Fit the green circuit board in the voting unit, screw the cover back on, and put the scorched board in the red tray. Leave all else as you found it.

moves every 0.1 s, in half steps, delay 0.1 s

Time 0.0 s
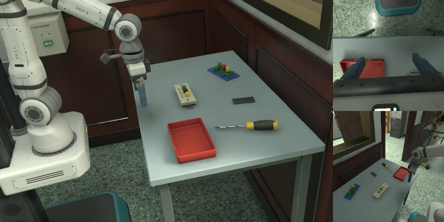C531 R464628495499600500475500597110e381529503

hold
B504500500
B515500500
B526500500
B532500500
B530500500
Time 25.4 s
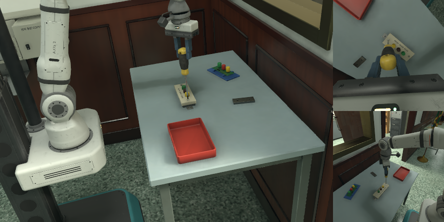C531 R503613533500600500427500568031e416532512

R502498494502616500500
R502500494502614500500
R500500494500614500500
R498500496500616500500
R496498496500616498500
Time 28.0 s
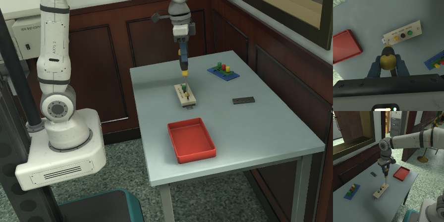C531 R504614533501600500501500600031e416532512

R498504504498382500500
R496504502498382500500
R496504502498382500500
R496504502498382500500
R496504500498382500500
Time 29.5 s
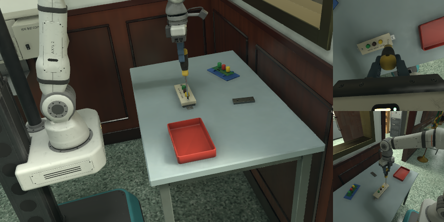C531 R501613532500600500494500400031e414532512

R500496504500590498500
R502498504500610500500
R502498504500614500500
R504500504500616500500
R504500502502616500500
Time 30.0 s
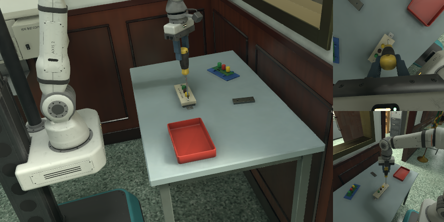C531 R502612533500600500428500431031e414532512

R504500500502616500500
R504500500500616500500
R504498500500616500500
R504498498500614500500
R504498496500614500500
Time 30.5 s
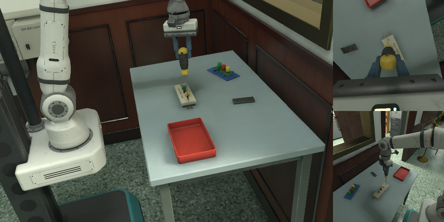C531 R503613534500600500405500531031e415532512

R504500498500616500500
R504500496502616498500
R502498494502616498500
R500498494500616500500
R500500496500616500500
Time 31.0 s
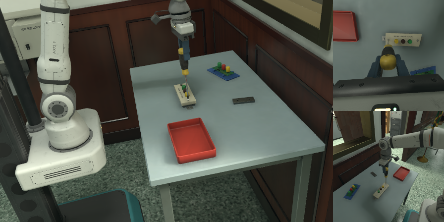C531 R504612533500600500483500598031e416532512

R498500496502614500500
R496498496502614500500
R496498496500616500500
R496500498500616500500
R496500498500616500500
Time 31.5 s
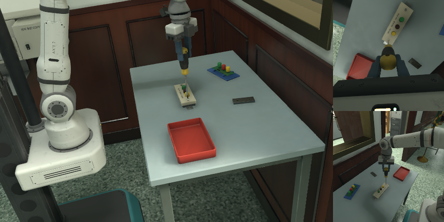C531 R503612531500600500579500562031e416532512

R496500498500608498500
R496506500500568498500
R498510500
R500508500
R502504500500500500500
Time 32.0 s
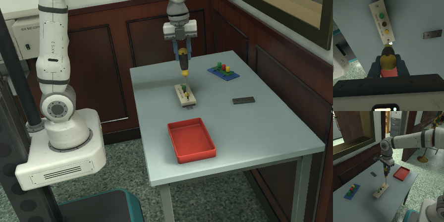C531 R502613531500600500600500493031e415532512

R500504500
hold
R500504500500492500500
R504504500500452500500
R506504500500408500500
R506504502500386500500
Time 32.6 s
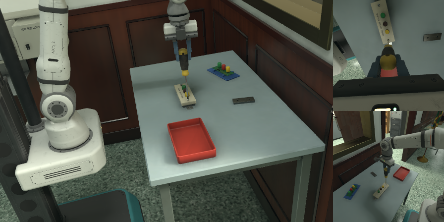C531 R503613531500600500600500507031e415532512

R504504504498382500500
R504504504498382500500
R502504504500382500500
R502504504500382500500
R500504504498382500500
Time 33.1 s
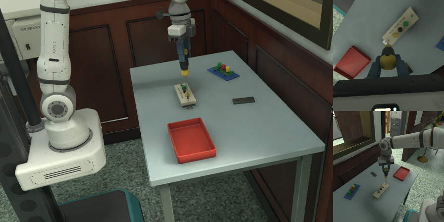C531 R504613532500600500542500591031e416532512

R500504506498382500500
R500504504498384500500
R498504504498384500500
R498504502498382500500
R496504502498382500500
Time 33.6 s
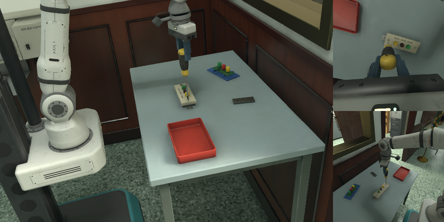C531 R503613533500600500441500580031e416532512

R496504502498382500500
R496504500498382500500
R496504498498382500500
R496504498498382500500
R496504498498382500500
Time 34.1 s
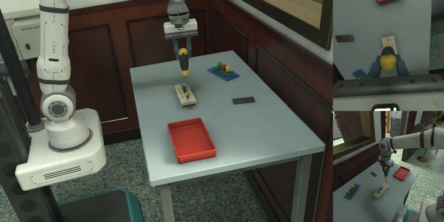C531 R502613534500600500403500475031e415532512

R496504496498382500500
R496504494498382500500
R498504494498382498500
R500504494498390500500
R500498496498430500500
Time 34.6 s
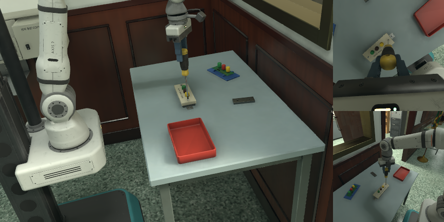C531 R501613533500600500467500406031e414532512

R500492498500482500500
R500492500500542498500
R502496504500590498500
R502498506500612500500
R504498504502614500500
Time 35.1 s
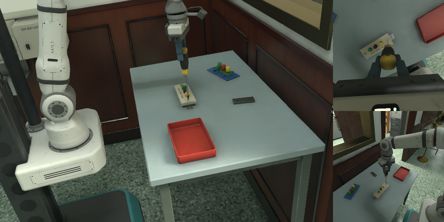C531 R501612533501600500463500407031e414532512

R504500502502614500500
R504500502500616500500
R504500502500616500500
R504500502502616500500
R504500500502616500500
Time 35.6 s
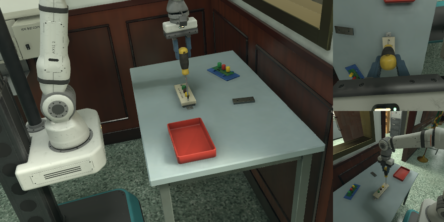C531 R502612534500600499401500489031e415532512

R504498498500614500500
R504498496500614500500
R504498496502616500500
R504500496502616500500
R502500496500616500500
